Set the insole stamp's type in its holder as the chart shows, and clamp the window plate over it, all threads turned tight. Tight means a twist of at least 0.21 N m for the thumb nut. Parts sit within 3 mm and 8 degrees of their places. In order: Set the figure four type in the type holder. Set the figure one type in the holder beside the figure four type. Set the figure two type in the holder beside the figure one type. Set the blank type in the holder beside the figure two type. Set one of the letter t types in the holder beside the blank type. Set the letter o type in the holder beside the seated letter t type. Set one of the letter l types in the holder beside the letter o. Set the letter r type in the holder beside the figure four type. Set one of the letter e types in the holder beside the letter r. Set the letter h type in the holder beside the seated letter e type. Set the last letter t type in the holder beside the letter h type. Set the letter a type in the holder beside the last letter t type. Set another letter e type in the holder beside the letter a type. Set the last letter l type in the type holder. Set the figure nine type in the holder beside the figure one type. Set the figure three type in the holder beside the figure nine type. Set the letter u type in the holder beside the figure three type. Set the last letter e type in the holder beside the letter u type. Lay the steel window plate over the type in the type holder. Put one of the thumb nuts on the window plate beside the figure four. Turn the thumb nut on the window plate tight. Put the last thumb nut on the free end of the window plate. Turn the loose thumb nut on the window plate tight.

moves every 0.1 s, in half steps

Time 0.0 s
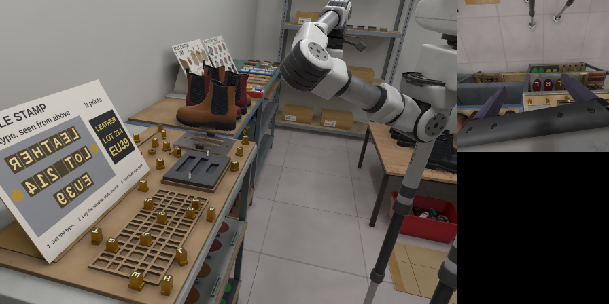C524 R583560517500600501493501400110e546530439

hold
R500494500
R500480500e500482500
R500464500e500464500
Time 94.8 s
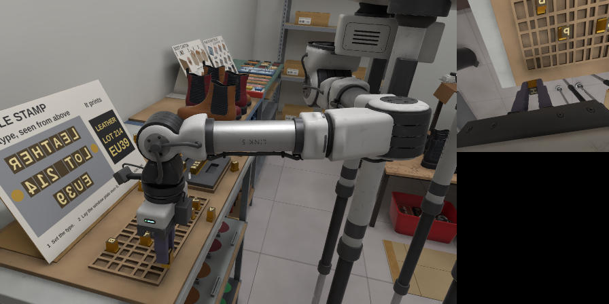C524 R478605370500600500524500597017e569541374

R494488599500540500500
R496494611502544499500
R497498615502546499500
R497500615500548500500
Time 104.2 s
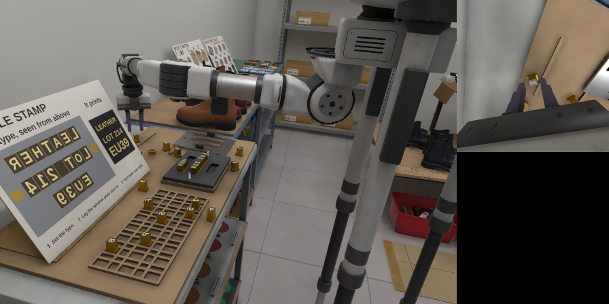C524 R423610531501600499594500533030e473546456

hold
R500500500
hold
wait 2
R500508500500498500500
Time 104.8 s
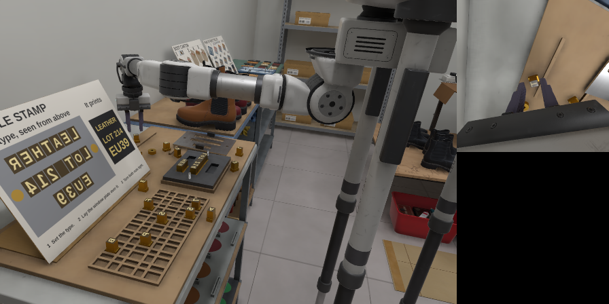C524 R423610531500600500594500533030e473546456

R500518500500496500500
R499528498501494502500
R499532498502494501500
R501526498502496499500
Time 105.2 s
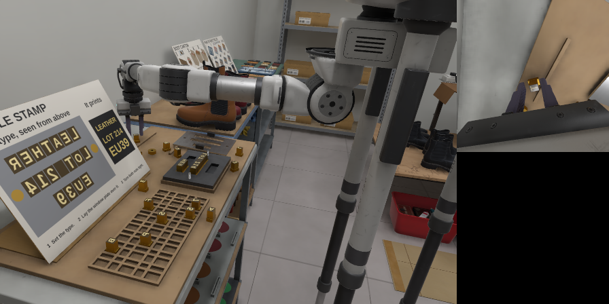C524 R423616531500600500593500537030e473548455

R500516500500496500500
R500508500
hold
hold
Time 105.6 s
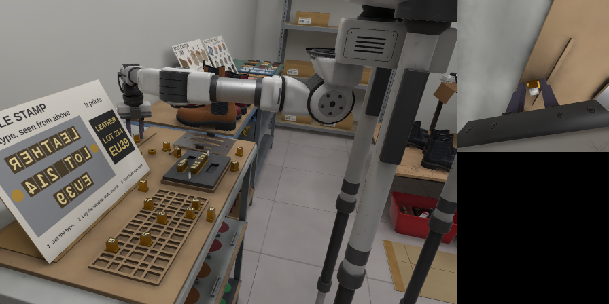C524 R423618531500600500592500538030e473549455

R500500500500500500470
hold
hold
hold
hold
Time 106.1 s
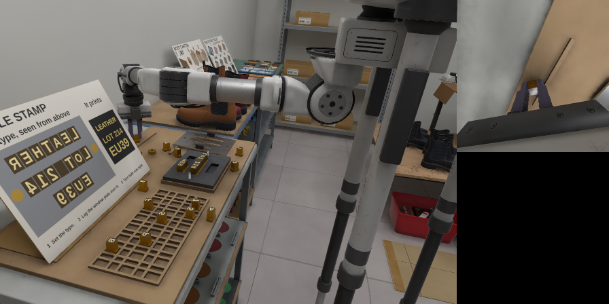C524 R423618531500600500592500538017e473549455

hold
R500498500
R500484500
R501466498500502500500
R510446491500504500500
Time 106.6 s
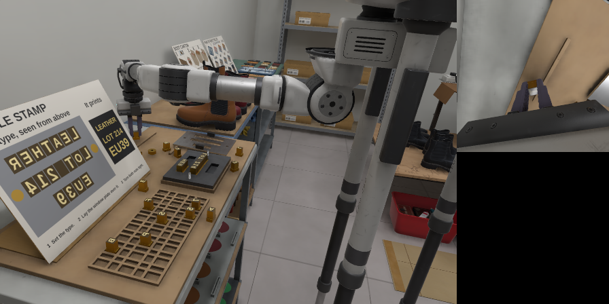C524 R424613531500600500593500537017e473548455

R522436480500508500500
R540450465500514500500
R557468450500520500500
R572486437499526498500
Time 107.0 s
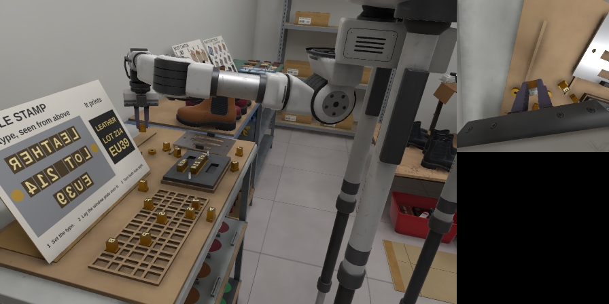C524 R433604522499600501597501526017e472541442

R583494430499528498500e509492402
R586498428499530498500e515498401
R586498426499530498500
R586498426499530498500
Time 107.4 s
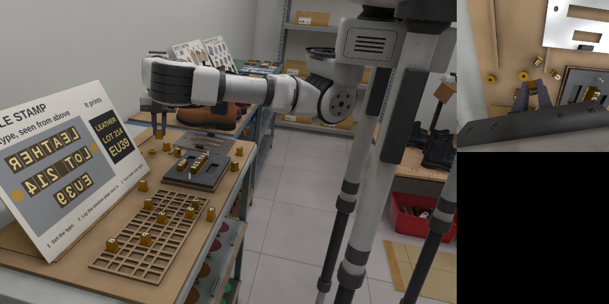C524 R449603508499600500600501507017e475539421

R586500426499530498500
R584510426499530498500
R580520427499528498500
R568528436499524498500
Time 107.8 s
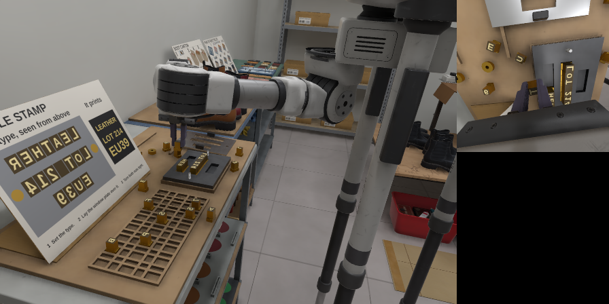C524 R469606490499600500598501482017e482538402

R551530451500518500500
R531524469500512500500
R516516483499506498500
hold
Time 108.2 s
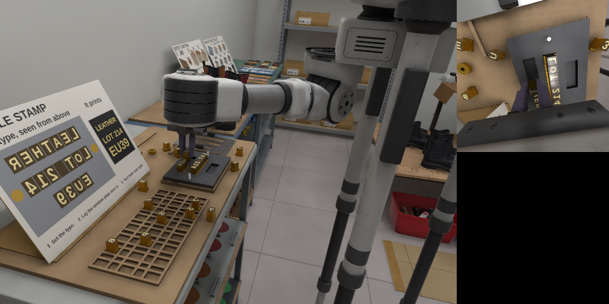C524 R475611484500600500597500475017e486540395

R502502499
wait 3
R500502500
R502506499
R501508498
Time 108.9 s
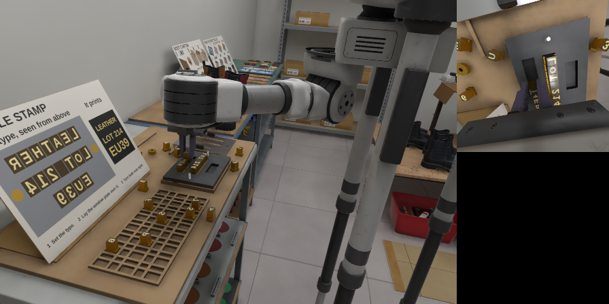C524 R475612484500600500597500475017e486541394

R499506498
R498504499
R499502498
R501502498
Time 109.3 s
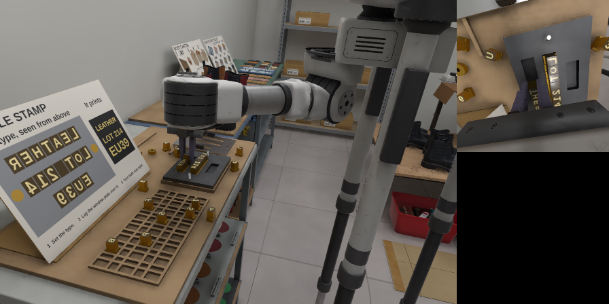C524 R475613483500600500597500475017e486541394

R498504499
R498504499
R499506498
R501508498
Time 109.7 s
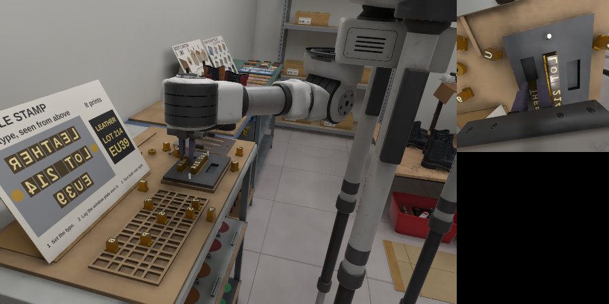C524 R475614483500600500597500475017e487542394

R501510496
R499508496
R499504498
hold
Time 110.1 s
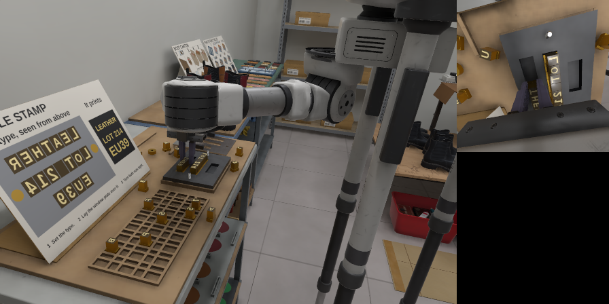C524 R475616482500600500597500475017e487543393

hold
R499500498500500500510
hold
hold
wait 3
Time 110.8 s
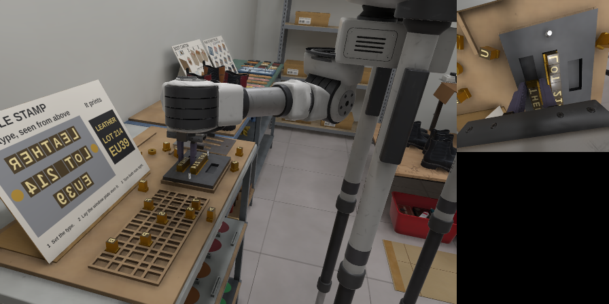C524 R475616482500600500597500475027e487543393

R500494500
R500484500
R501470496500498500500
R505458486500492500500
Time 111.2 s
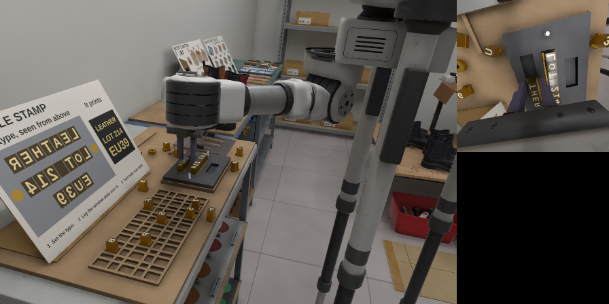C524 R475611481500600500597500476027e487541393

R511458470500480500503
R518472450500464500500e539488452
R524488427500450500500
R530496411500440500500
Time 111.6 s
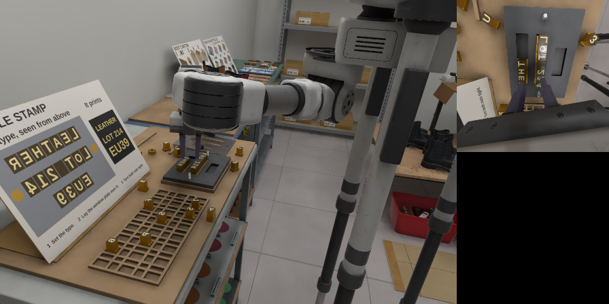C524 R479606468499600501600501506030e496537382

R534498400500432500500
R536500395500430500500
R536500395500430500500
R535500398499430498500
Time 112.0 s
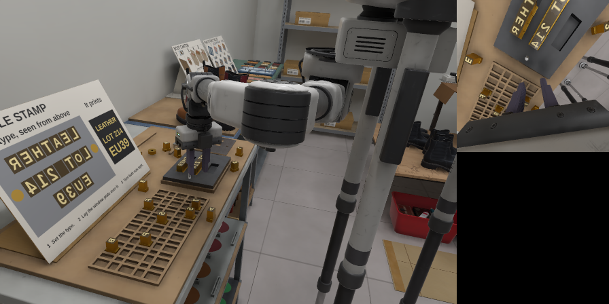C524 R486606448499600501586501550030e519535364

R535504398499430498500
R535512400498430499500e627504458
R532518409498438499500
R524522427500450500500
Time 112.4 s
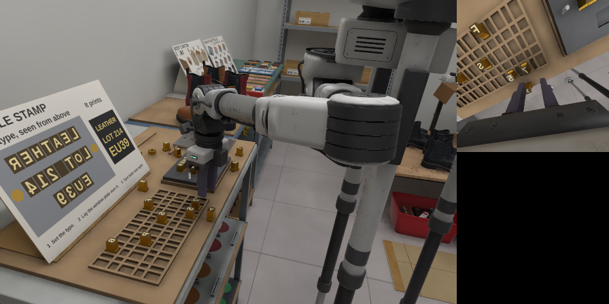C524 R494608425500600500546500589030e547535355

R517520448500464500500
R511514470498480499500
R503508487498492501500
R500504494500498500500
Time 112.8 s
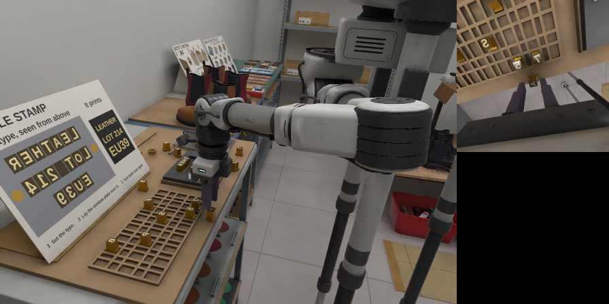C524 R496611419499600500534500594030e556536354

hold
hold
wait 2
R500508500
R500516500500498500500
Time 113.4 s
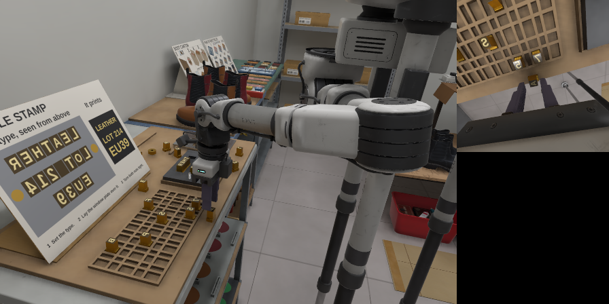C524 R496612419500600500534500594030e557537354

R498526501
R498530501500498500500
R500524500
R500514500500498500470
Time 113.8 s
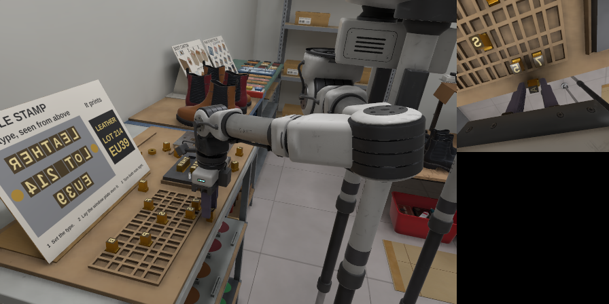C524 R496617419500600500532500595030e555540353

R500506500
hold
hold
hold
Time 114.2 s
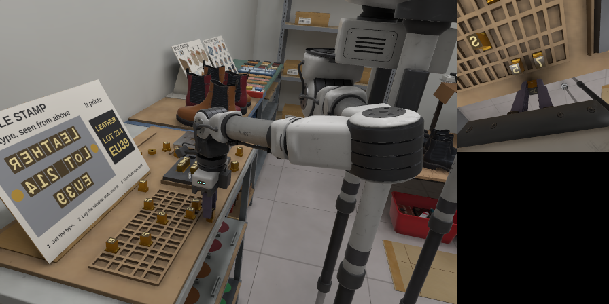C524 R496618419500600500532500595018e555540353

hold
R500496500
R500482500
R499464502500502500500
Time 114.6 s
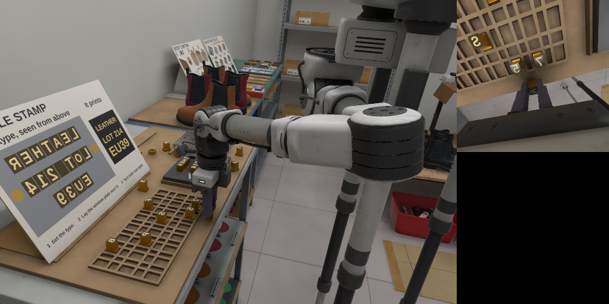C524 R496617419500600500532500595017e556539353

R496446516500510500500
R490438534500522500500
R483452560500538500500
R477474585500552500500
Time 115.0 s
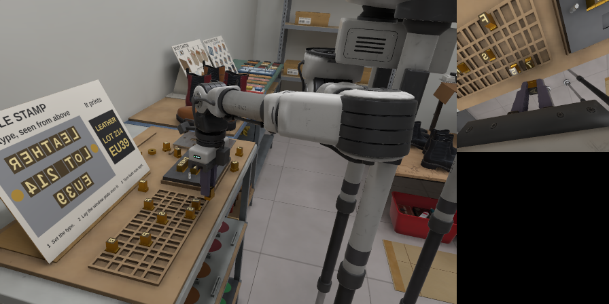C524 R494606424499600500543500590017e548533355

R471490601500562500500
R469496610500568500500
R468498614500570500500e359512560
R469498616502572499500
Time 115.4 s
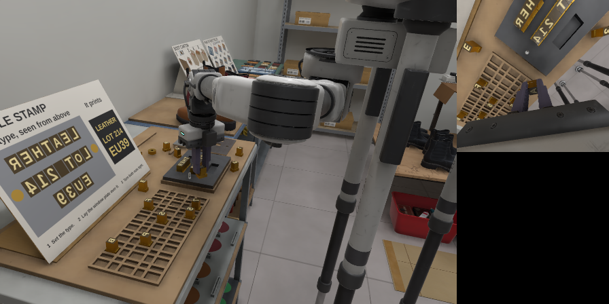C524 R487604450500600499584501555017e518534366

R468498614502572499500
R468498614501570502500
R470500612501566502500
R471500603502562499500
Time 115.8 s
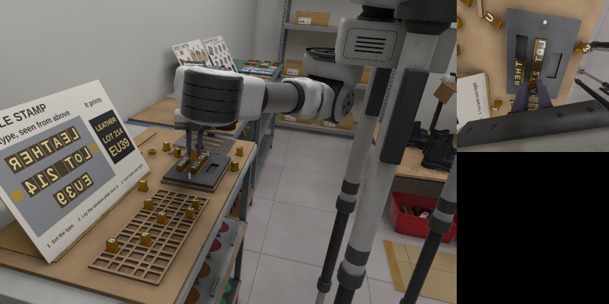C524 R481603475499600500600501505017e493535386

R476508581502552499500
R481518555501538502500
R489528528501520502500
R496532507502508499500
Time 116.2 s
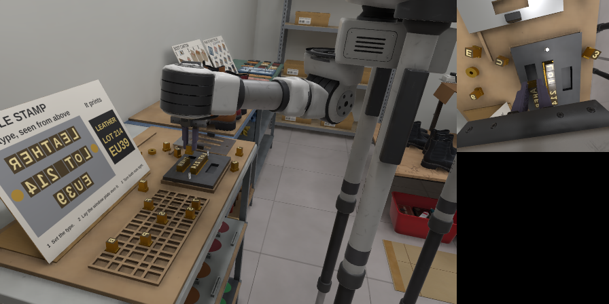C524 R477607488499600500597501475017e484538398

R498524499
R499516496
hold
hold
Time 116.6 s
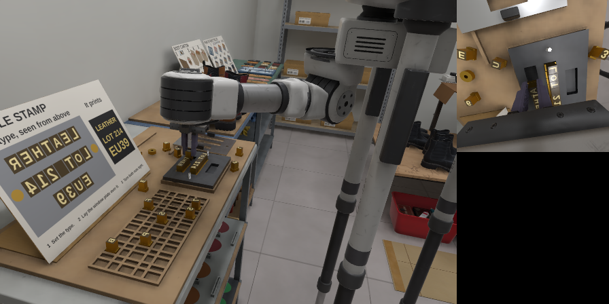C524 R476611488500600501597500474017e484540398

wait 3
R499502498
R499504498
R499506498
R499504498
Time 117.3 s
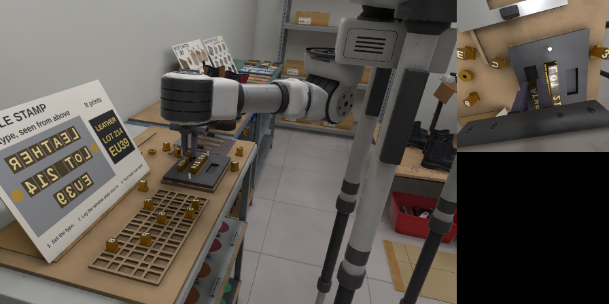C524 R476612487500600501597500475017e484541398

R499504496
R501502498
R501502498
R498502499
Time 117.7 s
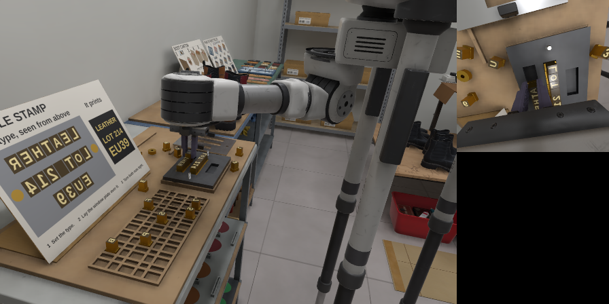C524 R476613487500600501597500475017e485541397

R498506499
R499508498
R501508498
R499508496
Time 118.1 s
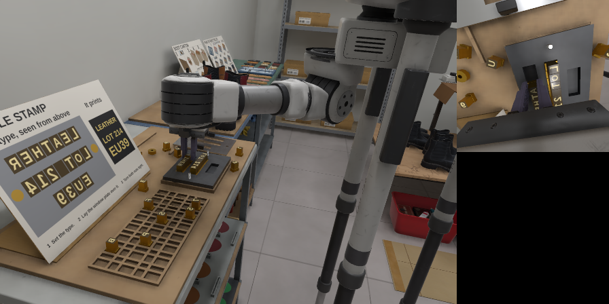C524 R476614486500600501597500475017e485542397

R499508496
hold
hold
R499502498498500501510
hold
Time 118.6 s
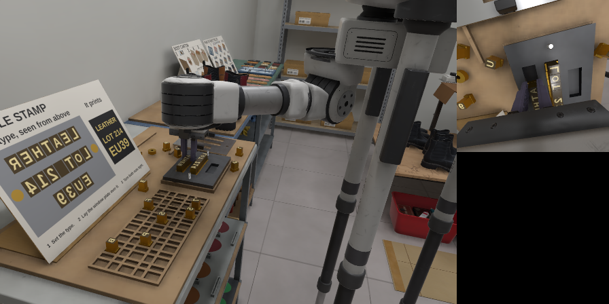C524 R476615486500600501597501474017e485542397

hold
hold
R499500498
hold
